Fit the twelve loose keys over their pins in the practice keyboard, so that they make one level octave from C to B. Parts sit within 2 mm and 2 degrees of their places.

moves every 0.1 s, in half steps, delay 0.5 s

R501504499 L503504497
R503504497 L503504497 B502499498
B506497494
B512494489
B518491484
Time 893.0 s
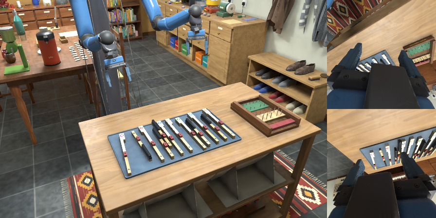C532 R441645542524590464592490538094e386614623 L547632612509598485596488476094e492603672

B523487479
B527485474
B530483471
B533482469
B534481468
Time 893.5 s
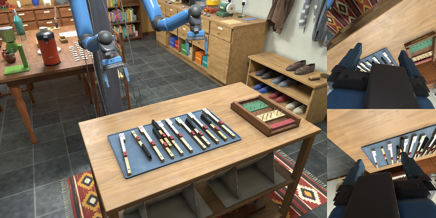C532 R438644536523590463593490535094e385614619 L546631603509598484596487473094e492603664

B534482468
B533482468
R501504498 B531483470
B528485473
B524487477
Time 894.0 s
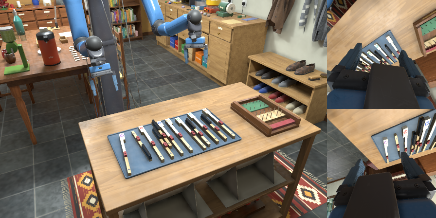C532 R425645513519590461596490524094e381614602 L539632568507598484592488463094e493603635

B520489481
B514492487
B508496492
hold
hold
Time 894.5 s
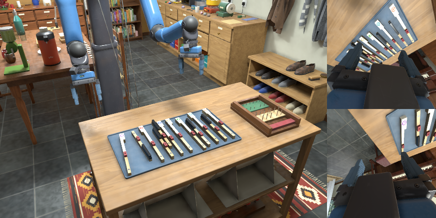C532 R410645493515590459599490514094e376614587 L529632535505598483587488453094e491603608

hold
hold
hold
hold
R501508489502506496460 L496508487499506497460
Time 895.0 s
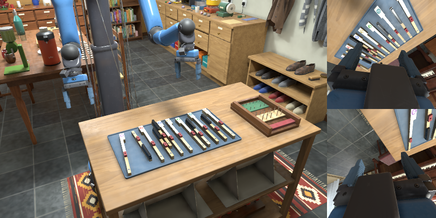C532 R405645489514590459599490511094e375614584 L526632527504598483586488450094e490603601

R502510487502514492460 L490512479498514495460
R502512483502522487460 L485516472500522491460
R503514477504528484500 L482516464499526488500
R502516474505530482460 L480518460499528488460
R502518474505530482466 L478520460499528488468
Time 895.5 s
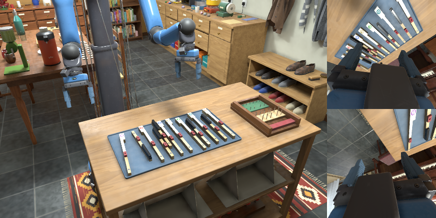C532 R405645489514590459599490511094e375614584 L526632527505598483586487450094e490603601

R502516474504530484500 L475520460499530488500
R499514475504530484500 L474518462499530488500
R501514476505530482500 L474518464499528488500
R500516478505528482500 L474518464499528488500
R498516477505528482500 L474516464499530488500
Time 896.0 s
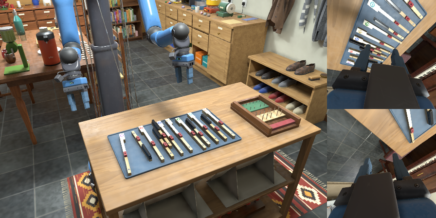C532 R406648484517589458595474483043e375614580 L520636518510597480568479430044e486602598

R499516475506530483500 L471518465499530488500
R499516475506530483500 L471518465499530488500
R498514477505530482500 L470518467499530488500
R498514477505530482500 L467516467498530486500
R498514477506530483500 L467518467498530486500
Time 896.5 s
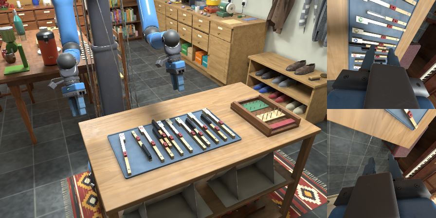C532 R405651478519588457581461457035e376613576 L512640509515596476543472414033e482601595

R497514476506530483500 L465518468500530487500
R497514476505530482500 L463516467500530487500
R497514476505530482500 L463516467500530487500
R496514478506530483500 L462516469500530487500
R496514478507530481500 L461516471498532486500
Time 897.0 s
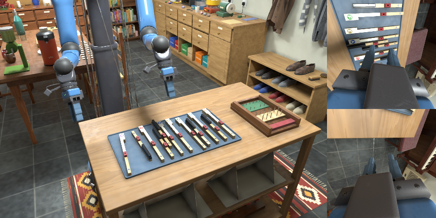C532 R405654472522587456557452433035e376612572 L503644501520593470512468406033e478600593

R496514478506530480500 L461516471498532486500
R496514478505530482500 L460516473500530487500
R496514478506530483500 L457514474500530487500
R494512477507530481500 L455516474499532484500
R492512476507530481500 L455516474499532484500
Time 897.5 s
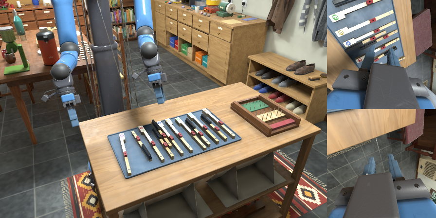C532 R403657466524586454526449418035e376611568 L492647493522591464480468407033e473600591

R493514478507530481500 L456514475501532485500
R493514478507530481500 L454516476501532485500
R493512478507530481500 L450516479498532486500
R493512478506530480500 L450514479498532486500
R490512479506530480500 L449514481499532484500
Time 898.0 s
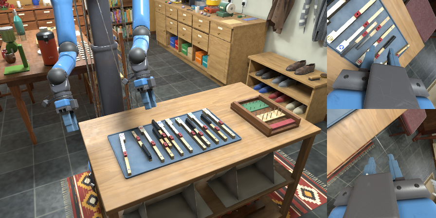C532 R402659460525584452492453412035e376610564 L480650487524587457449473418033e468599589

R490512479507530481500 L449514481497532483500
R491512478507530481500 L448514482499532484500
R491512478507530481500 L446514483499532484500
R490514479508530480500 L446514486497532483500
R489512478508530480500 L447514489499530484500
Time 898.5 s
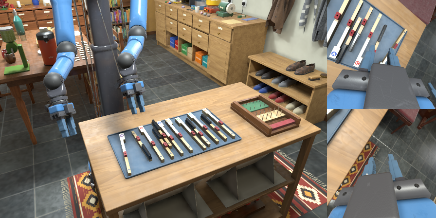C532 R399662455527582450458463417035e375608561 L466653483522583449423483439033e463598588

R488510480507530481500 L457512492499524488500
R489512481506530480500 L471510492497516492500
R489514481506530479500 L485510494500508496500
R489510478507530481500
R491510482506524485500
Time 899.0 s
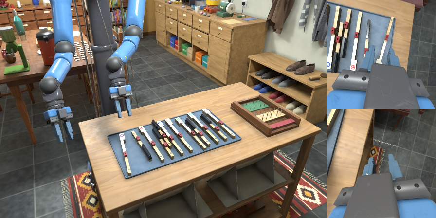C532 R396664450528581448430480431035e374606556 L451655480519579442406497465033e457597588

R495510488503516490500
R497508492503508495500
hold
hold
hold
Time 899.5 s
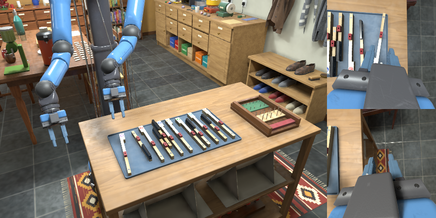C532 R393666446528579445412498452035e373605553 L447656479517578440404500472033e456597588

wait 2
R503508495 L500508491
R504510493 L500510491
hold
R501506494
L501506494
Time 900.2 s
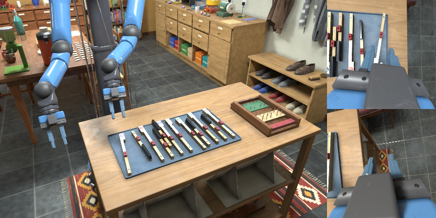C532 R392666446528579445410500455035e373605553 L447656479517578440404500472033e456597588

hold
hold
R500504496 L500504496
hold
Re495524527 Le499528524
Re495530527 Le499534524
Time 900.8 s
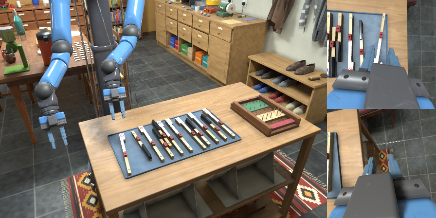C532 R392667445528579445410500455035e373604552 L447656479517578440404500472033e456596587

Re495532527 Le499536524
Re495532527 Le499534524
R502504496e495534527 Le499538524
R502504496e495536527 Le500538522
Re496538525 L500504496e500542522
Re496540525 Le500544522
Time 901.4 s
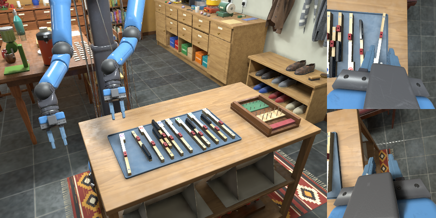C532 R392666445528579445411500455035e373607553 L447656479517578440404500472033e456599588

Re495542522 Le498544521
Re495544522 Le499546520
Re496546521 Le498548517
Re496546521 Le498548517
Re495546518 Le497548514
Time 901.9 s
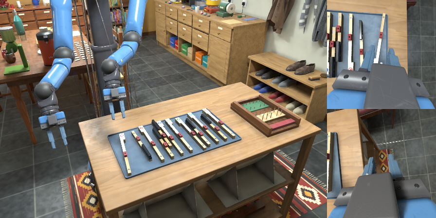C532 R392666445527579445410500455035e373615554 L447656479517578440404500472033e456607589

Re496548516 Le497548514
Re497548514 Le496548512
Re495546513 L502502496e496548512
Re496546512 Le495546509
Re497546510 Le496544507
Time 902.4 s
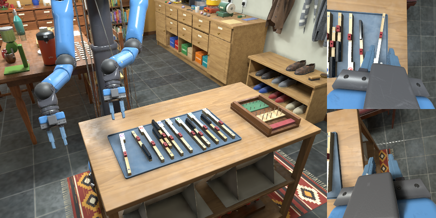C532 R392666445528579445410500455035e373625554 L447656479517578440404500472033e456617589

Re495544509 Le495544506
Re496544507 Le495542504
Re497544505 Le494542504
Re495542504 L500504496e494542504
Re496542503 Le495540502
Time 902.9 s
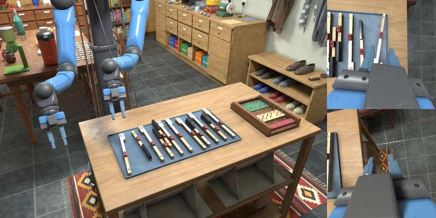C532 R392666445527579445410500455035e373636553 L447656479517578440404500472033e456627588

Re496542503 Le493540501
Re497542501 Le493540501
Re496540498 Le494538499
Re496538498 Le492538498
Re496538498 Le492536498
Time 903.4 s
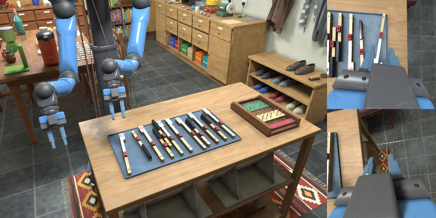C532 R392666445527579445410500455035e373646551 L447656479517578440404500472033e455637585

Re497538496 Le492536498
Re496538494 L502506496e493536496
Re496538494 Le491534495
Re496536494 Le492534494
Re496534491 Le490532493
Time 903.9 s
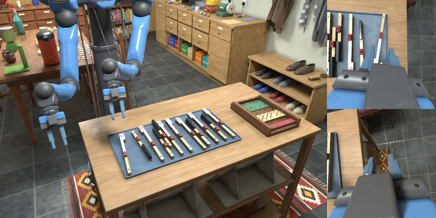C532 R392666445527579445410500455035e374655547 L447656479517578440404500472033e455645582

Re497532492 Le491528495
Re496526494 Le490524497
Re496522495 Le492522498
R501506498e496522498 Le492520498
Re496520498 Le491518500
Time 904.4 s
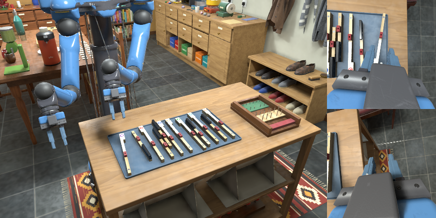C532 R392666445527579445410500455035e374662544 L447656479517578440404500472033e454651579

Re496516498 L500506496e493516501
Le492514503
hold
Re496510503 Le492510503
hold
